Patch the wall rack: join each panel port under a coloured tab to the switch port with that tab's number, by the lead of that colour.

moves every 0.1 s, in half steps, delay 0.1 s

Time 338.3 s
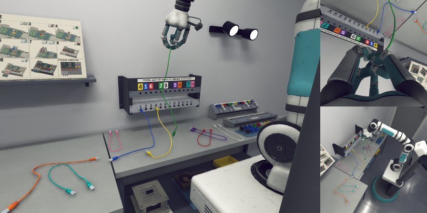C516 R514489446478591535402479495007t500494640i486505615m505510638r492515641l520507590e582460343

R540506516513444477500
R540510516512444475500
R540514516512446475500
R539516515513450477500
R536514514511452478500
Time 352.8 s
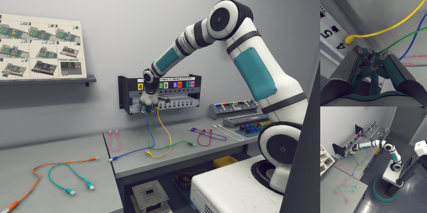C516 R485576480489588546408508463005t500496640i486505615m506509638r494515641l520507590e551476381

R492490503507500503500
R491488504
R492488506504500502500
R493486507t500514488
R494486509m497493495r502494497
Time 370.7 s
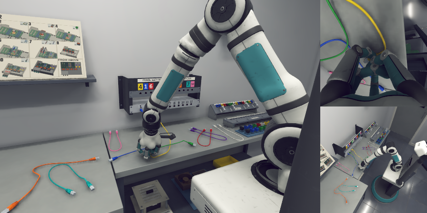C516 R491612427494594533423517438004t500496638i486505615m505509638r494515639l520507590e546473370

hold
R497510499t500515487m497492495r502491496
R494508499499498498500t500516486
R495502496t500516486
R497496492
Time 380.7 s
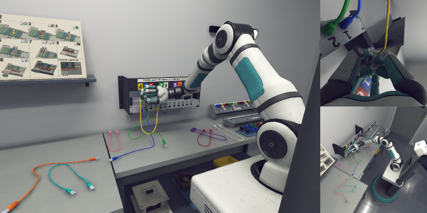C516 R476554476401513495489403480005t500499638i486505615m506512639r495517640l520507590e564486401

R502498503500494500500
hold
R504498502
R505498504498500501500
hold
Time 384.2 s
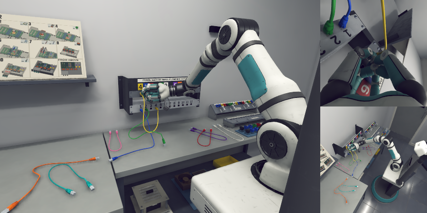C516 R478551478401517500483401500005t500498638i486505615m508511639r497515639l520507590e565483398

R499494513499506498500
R497494514
R496496515500504500500
R496496515501504502500
R494496516501506502500
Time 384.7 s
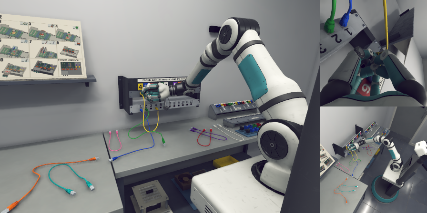C516 R478551480402517503483402501005t500503635i486505615m510510639r498514638l520507590e565483398

R494500509503504501500
R495500511500504500500
R495500511r499493497
Rr500492497
R501500502500500500500m494495496
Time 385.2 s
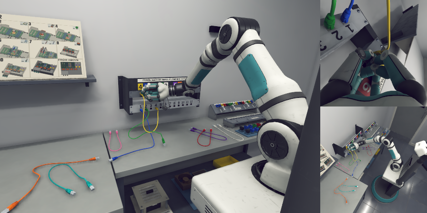C516 R478551481401516506484401499006t500504634i486505615m511510639r500514637l520507590e565482398

hold
Rm495496497r501491496
hold
Rm496496497
hold
R496500505
R490502510495500496500
R488502511
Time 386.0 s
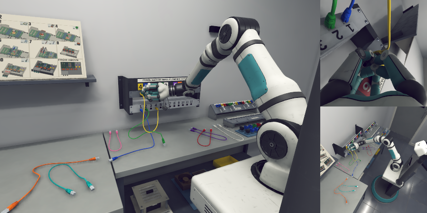C516 R478550481401515507484401499007t500504634i486505615m512510639r500515638l520507589e565482398

Rm496496497r500494497
hold
Rr500494498
hold
Rm496496498
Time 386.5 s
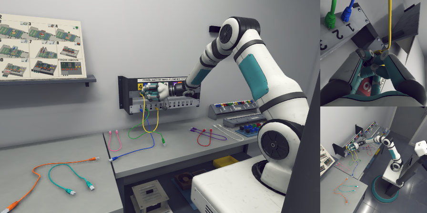C516 R478550481402515508485401500008t500505633i486505614m513509639r502515638l520508589e565482398

Rr499496498
Rm496496497
Rm496496497
R492502506
R493502504496496498500
R497500502496498498500
R499500503499500498500m497496498r499496499
hold
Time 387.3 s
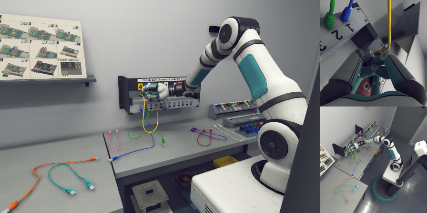C516 R477550481401515508485401500009t500506633i486506614m513508639r502516638l520508589e565482398

R499500503
hold
hold
R501498502
R504496502
R506496501
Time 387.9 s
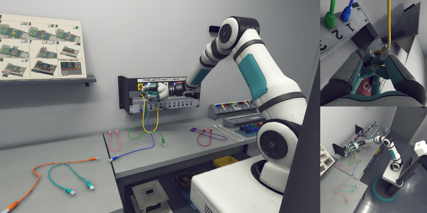C516 R477550481401515508485401500009t500506632i486506614m513508639r502517638l520508589e565482397

R507494500
R512494499
R516494499
R521492498m497496497r500496499
R524490493
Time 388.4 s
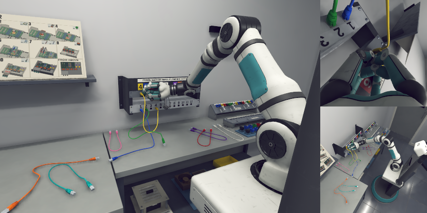C516 R480550482402516508484401500009t500506632i486506614m513507639r501517639l520508589e566481397

R530482477
R536474461
R539466447501498497500
R536464439502496489500
R523464441506490469500
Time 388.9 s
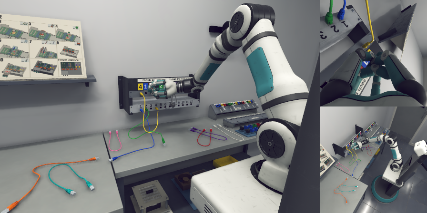C516 R488544473402517507483402500009t500506632i486506614m513506639r501517639l520508589e571475389

R508468448509484453500
R497472461514482442500
R490476468517482440500
R486478473520484440500
R486480473522486439500
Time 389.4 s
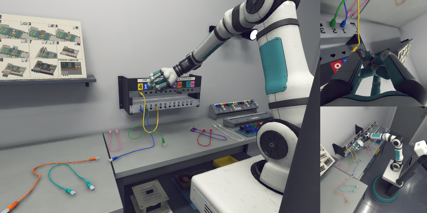C516 R489538461419559500442420484009t500506632i486506614m513506639r502517639l520508589e573466372

R485480471526488439500
R485482471530490441500
R485484471532492444500
R485484471533494446500
R485484471536498446500
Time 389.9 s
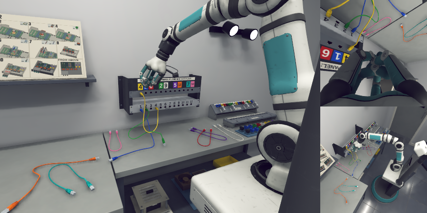C516 R485534454459590514414467462009t500506632i486506614m513506639r502517639l520508589e570464363

R486484473535500452500
R493488483523500470500
hold
hold
R506500501500500500500
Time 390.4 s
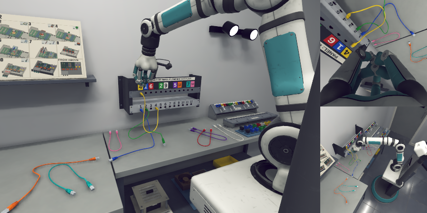C516 R483532450485593533409500458009t500506632i486506614m513506639r501517639l520508589e566464359

hold
Rt500497498i511495516m492495496r498486496l489495530
R504498495501500502500t500486501i566477539m495498494r495489494l438479563
Rt500485501i624459515m497502494r494493494l374458544
R504498495t500489496i620464505m501507497r493502497
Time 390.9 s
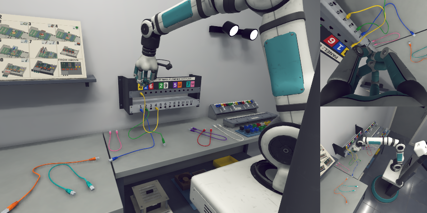C516 R483532450485593534409500458006t500487641i495495632m510505636r497509636l510505621e566464359

R503498498t500499491i600472488m499507495r497503494
Ri534491481m501508499r495505498l463488482
Rt500495499i512497490r496504499l487496491
Rl490497492
Ri503499497l493498493
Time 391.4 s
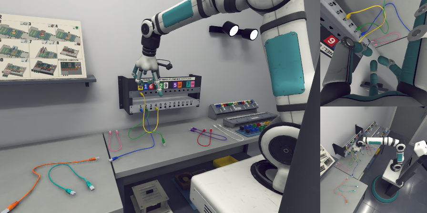C516 R484532450485593534409500458020t500482633i610464632m511514633r490515632l394465635e567464358

Ri502499498
hold
Ri504499497l496499496
Rl496499496
Ri502499498
